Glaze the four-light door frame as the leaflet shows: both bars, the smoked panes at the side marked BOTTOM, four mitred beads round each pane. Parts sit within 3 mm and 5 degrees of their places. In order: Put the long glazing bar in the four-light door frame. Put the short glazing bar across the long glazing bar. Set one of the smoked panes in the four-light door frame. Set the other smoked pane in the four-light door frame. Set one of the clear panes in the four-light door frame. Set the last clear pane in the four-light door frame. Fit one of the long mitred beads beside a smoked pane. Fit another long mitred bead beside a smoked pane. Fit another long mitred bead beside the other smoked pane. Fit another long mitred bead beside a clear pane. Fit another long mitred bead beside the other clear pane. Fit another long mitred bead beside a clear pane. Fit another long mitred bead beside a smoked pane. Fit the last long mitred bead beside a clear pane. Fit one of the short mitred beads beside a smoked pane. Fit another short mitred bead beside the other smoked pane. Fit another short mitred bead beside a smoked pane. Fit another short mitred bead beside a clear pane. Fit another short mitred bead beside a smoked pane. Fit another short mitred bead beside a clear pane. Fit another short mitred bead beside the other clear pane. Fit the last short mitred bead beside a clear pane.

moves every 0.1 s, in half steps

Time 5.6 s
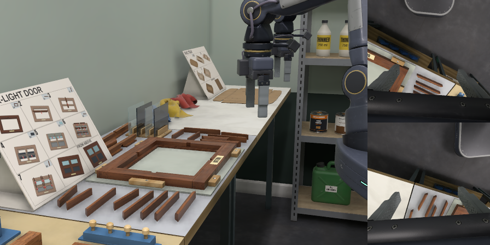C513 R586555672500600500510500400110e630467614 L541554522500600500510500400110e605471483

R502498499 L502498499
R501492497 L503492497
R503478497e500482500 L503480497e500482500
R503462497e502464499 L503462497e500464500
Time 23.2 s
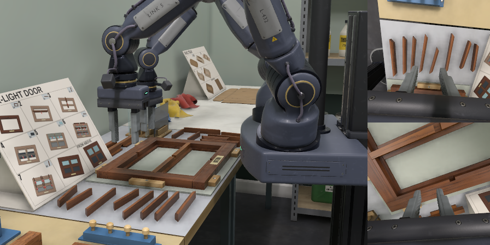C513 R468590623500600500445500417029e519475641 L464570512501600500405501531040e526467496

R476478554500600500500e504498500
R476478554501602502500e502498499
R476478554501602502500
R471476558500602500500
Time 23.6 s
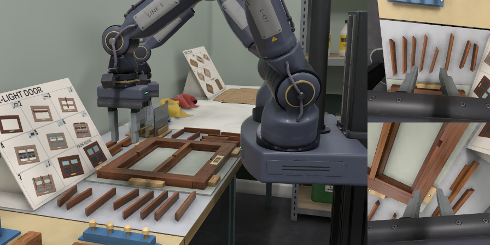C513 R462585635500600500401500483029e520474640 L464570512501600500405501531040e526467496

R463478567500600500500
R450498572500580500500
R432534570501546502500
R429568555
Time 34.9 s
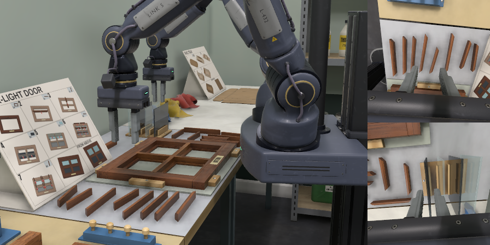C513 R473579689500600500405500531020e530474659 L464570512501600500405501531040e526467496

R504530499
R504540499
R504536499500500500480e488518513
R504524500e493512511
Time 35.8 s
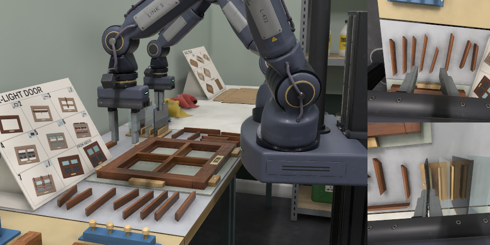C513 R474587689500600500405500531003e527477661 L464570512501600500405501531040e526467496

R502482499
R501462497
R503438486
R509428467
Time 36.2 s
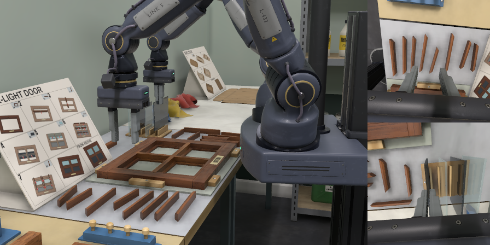C513 R474579687500600500405500531003e530474660 L463570513501600500405501531040e526467496

R517448427499500498500
R524478393498500494500
R530496369495500491500
R532500368493500488500
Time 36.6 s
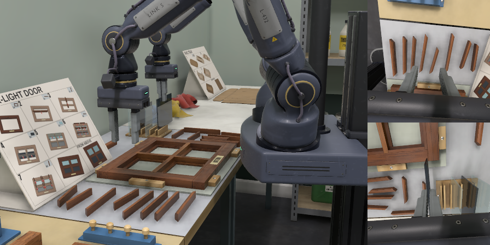C513 R478574669503600499405503531003e536467652 L464570512501600500405501531040e526467496

R533500368492500486500
R533498368492500486500
R532498368492500486500
R533500366492500486500
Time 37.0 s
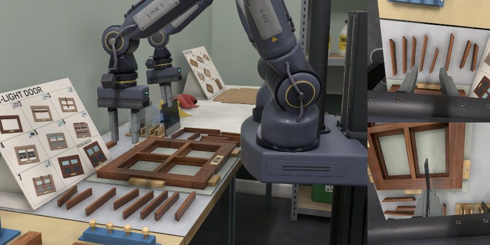C513 R485574638514599493406516531003e536464645 L464570512501600500405501531040e526467496

R534500363492500486500
R533498366492502486500
R530498369492502486500
R532500368492500486500e474508459
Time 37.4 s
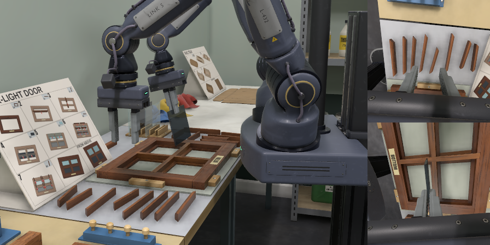C513 R491575611524596488409527530003e532464635 L464570512501600500405501531040e526467496

R532498368492500486500
R532498370493500488500
R532498368494500489500
R528500376495500491500
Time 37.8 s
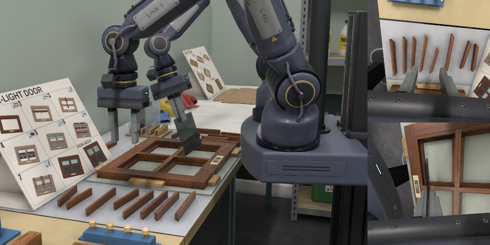C513 R497575587532594485411535529003e528466625 L463570512501600500405501531040e526467496

R522508400
R516520434
R509530467
R505530490
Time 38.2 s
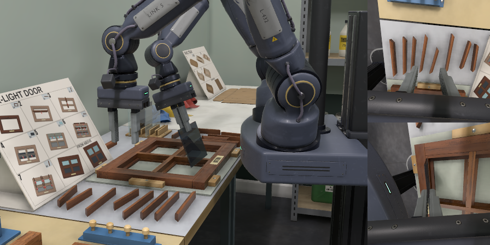C513 R500580571534593484412537529003e524469616 L464570512501600500405501531040e526467496

R503518501
hold
hold
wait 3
R501500504
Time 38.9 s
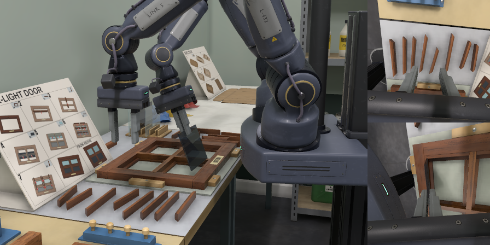C513 R500581571534593484412537529003e523470615 L464570512501600500405501531040e526467496

hold
hold
hold
R503504503499500498500
R503510503
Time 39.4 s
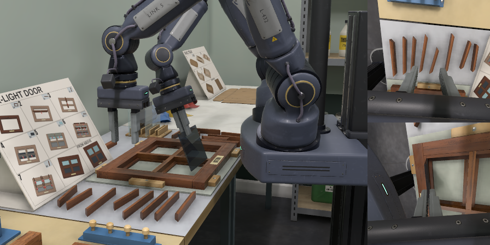C513 R500582571534593484412537529003e522471615 L464570512501600500405501531040e526467496

R503510503
R503508503
R503506501504500499500
R499508498506498498500
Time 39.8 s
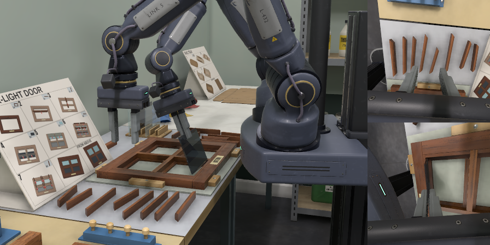C513 R500584572535592484412538529003e521472614 L464570512501600500405501531040e526467496

R499504496506498498500
R502502499
hold
hold
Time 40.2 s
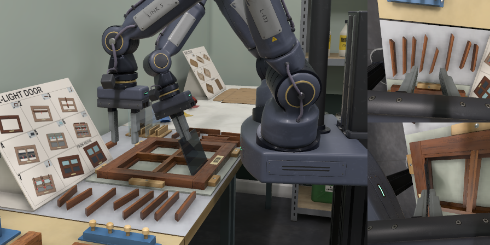C513 R500585571536592487412538529003e520473612 L463570512501600500405501531040e526467496

R502504499502498499500
R501510497
R503510497
R504508500500500500531
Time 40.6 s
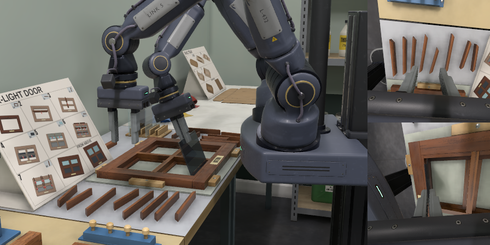C513 R500587570536592488412538529003e519474611 L463570512501600500405501531040e526467496

hold
hold
R503498501
hold
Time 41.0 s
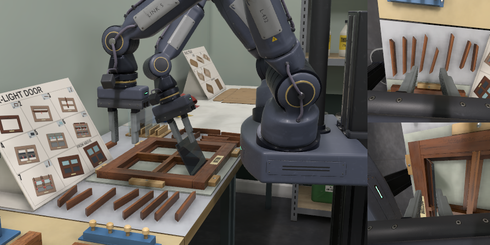C513 R500588571536592488412538529033e519474611 L464570512501600500405501531040e526467496

hold
R501500502
R495502504501500502500
R486508508
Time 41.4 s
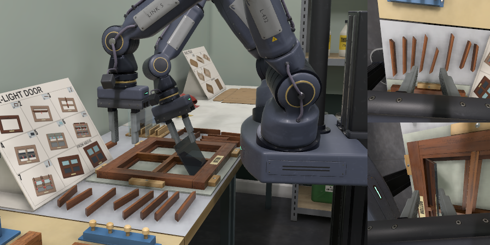C513 R499588571536593488412537529034e519474611 L464570512501600500405501531040e526467496

R476514509501500504500
R468522512503500507500
R466528513504500511500
R470530511503500514500
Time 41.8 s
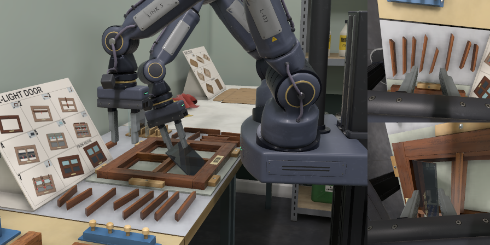C513 R493593573531595490410532530034e516477609 L463570512501600500405501531040e526467496

R474534510504500516500
R480536510504500516500
R488536507505500513500
R491532505504500509500
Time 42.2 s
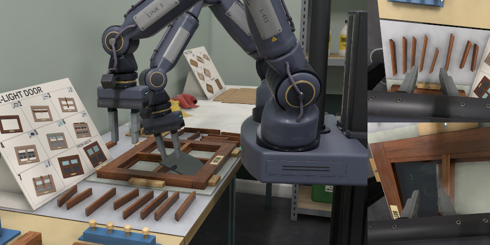C513 R489601574522597493407523530035e515480605 L463570512501600500405501531040e526467496

R497524503503500507500
R499516503502500506500
R499508503
R499502503e494506507
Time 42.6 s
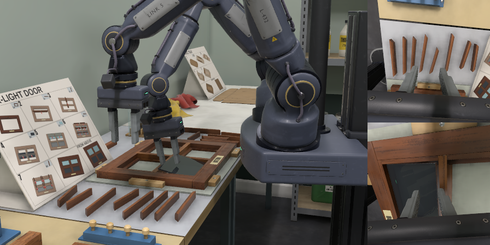C513 R488604575519598495407519531034e514481603 L464570512501600500405501531040e526467496

R497500503
R495496504
R496484501
R497474503
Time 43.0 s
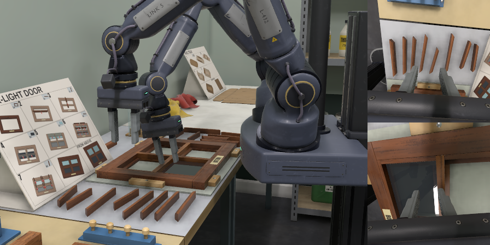C513 R487602575519598495407519531034e514482604 L463570512501600500405501531040e526467496

R499478503
hold
hold
hold
R501482504498500501486
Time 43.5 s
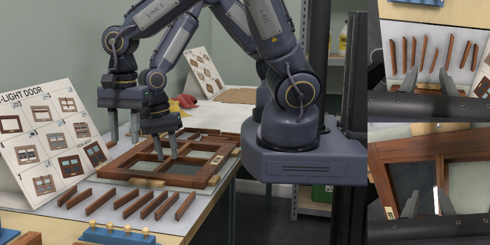C513 R486600575519598495407519531034e515480605 L463570512501600500405501531040e526467496

R500468513
R490460548501500502500
R482464588
R474468617501500502500
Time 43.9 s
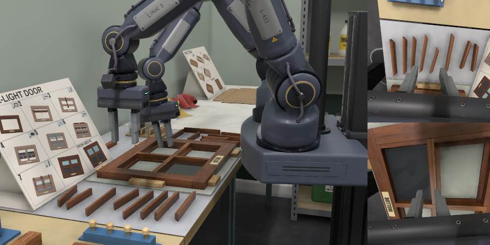C513 R484593587518598495407518531020e518475612 L464570512501600500405501531040e526467496

R468472632501500504500
R468474636502500506500
R469474638503500507500
R469474638503500507500
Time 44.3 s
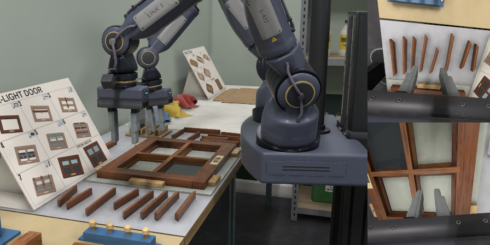C513 R477587615513599495406514531020e520472627 L463570512501600500405501531040e526467496

R468474636503500507500e513494570
R467474634503500507500e512500566
R467472639504500509500e511502562
R468474636504500509500e508508555
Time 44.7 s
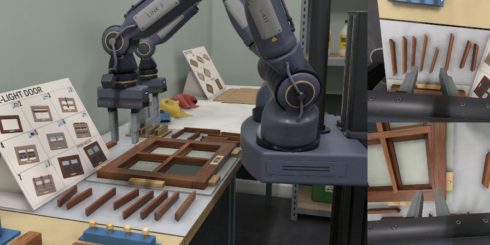C513 R470582642508600497405508531020e523471641 L463570512501600500405501531040e526467496

R468472636503500507500
R466474637503500507500
R467474634503500507500
R468474636505500507500
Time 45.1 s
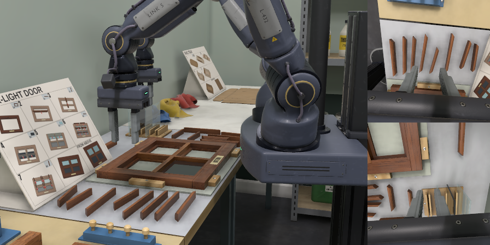C513 R463577671503600499405503531020e524474651 L464570512501600500405501531040e526467496

R470476631504500505500
R472486619501500504500
R478500596
R487518556501500502500
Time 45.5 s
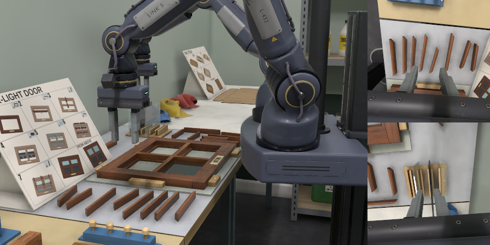C513 R457575693501600499405501531020e521482660 L463570513501600500405501531040e526467496

R497528525
R500522504
hold
R501498497
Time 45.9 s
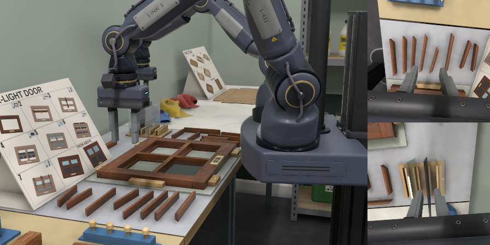C513 R457579695500600500405500531020e519485662 L464570512501600500405501531040e526467496

hold
R502500499
R502514499
R504530499
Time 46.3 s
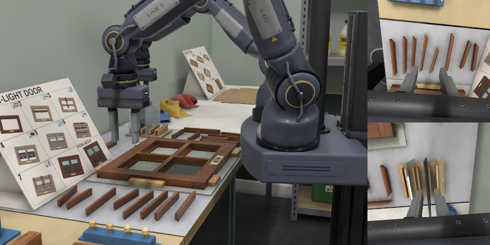C513 R457581695500600500405500531020e518485662 L464570512501600500405501531040e526467496

R506538498
R504536499500500500480
R504522499
hold
